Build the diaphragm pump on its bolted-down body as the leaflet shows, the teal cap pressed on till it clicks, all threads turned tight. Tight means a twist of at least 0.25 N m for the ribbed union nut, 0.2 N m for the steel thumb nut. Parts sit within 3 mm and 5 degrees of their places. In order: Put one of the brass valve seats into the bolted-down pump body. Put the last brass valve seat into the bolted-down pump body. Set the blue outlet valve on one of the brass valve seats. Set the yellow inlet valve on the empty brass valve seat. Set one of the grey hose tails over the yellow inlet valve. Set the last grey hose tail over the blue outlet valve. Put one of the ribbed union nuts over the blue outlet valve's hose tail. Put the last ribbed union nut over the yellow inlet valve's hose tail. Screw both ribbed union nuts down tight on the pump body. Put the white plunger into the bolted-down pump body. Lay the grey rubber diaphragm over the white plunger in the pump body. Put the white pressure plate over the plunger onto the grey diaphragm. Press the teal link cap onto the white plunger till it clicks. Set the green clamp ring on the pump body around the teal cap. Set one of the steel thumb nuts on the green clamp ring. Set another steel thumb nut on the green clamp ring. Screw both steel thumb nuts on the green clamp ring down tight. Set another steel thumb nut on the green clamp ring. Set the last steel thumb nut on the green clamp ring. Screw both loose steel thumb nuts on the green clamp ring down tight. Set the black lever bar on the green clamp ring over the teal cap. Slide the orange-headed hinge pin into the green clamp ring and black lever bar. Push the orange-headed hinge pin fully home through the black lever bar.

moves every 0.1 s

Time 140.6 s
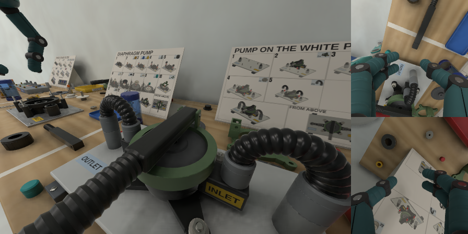C525 R629499310500600500404500473042t500470645i512529646m488529646e628434236 L424499307500600500517500598035t500527646i512475647m488475647e382427248 E500525

E455535
E423561
E400579
E394583
E410571
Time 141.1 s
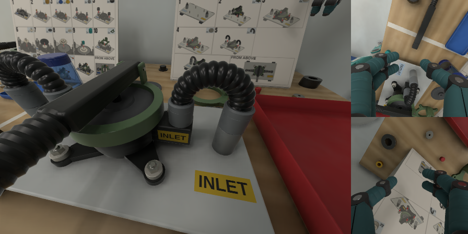C543 R587492356500600500421500439042t500470645i512529646m488529646e614427287 L399492275500600500479500598035t500527646i512475647m488475647e382420204 E477543

E441546
hold
hold
hold
hold
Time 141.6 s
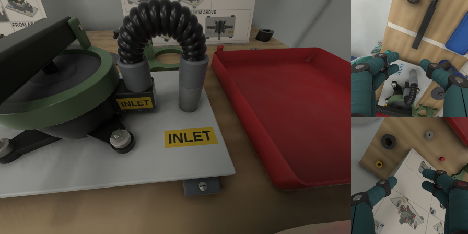C552 R559489373500600500435500424042t500470645i512529646m488529646e600424312 L392488256500600500459500591035t500527646i512475647m488475647e390416183 E466552

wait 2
E501499
E516487
E545465
E578439
E601421
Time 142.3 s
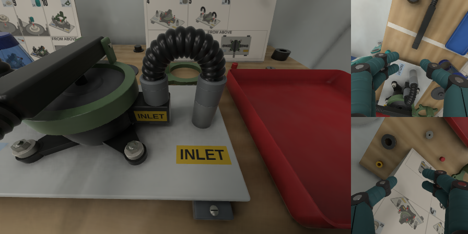C545 R581491360500600500424500435042t500470645i512529646m488529646e611426293 L397491271500600500474500597035t500527646i512475647m488475647e384419199 E475545

E605417
E590430
E559454
hold
hold
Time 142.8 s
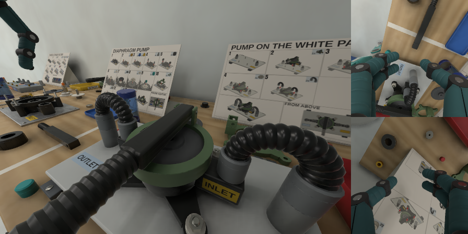C526 R627499313500600500404500472042t500470645i512529646m488529646e627433239 L423498306500600500515500599035t500527646i512475647m488475647e381426245 E499526

hold
hold
hold
hold
R500484500t500501500
R503470501502498500500t500500501i500499500m500499500
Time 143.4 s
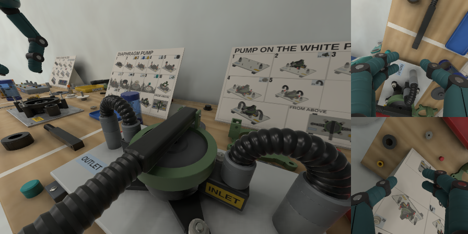C525 R629494310500600500404500473041t500471645i512529646m488529646e627433236 L424499307500600500518500598035t500527646i512475647m488475647e382427248 E500525

R518471507506493499500t500500501
R535483512508489499500t500499500
R546493517509488499500t500500499
R550502519509488498500
R546515518509489497500
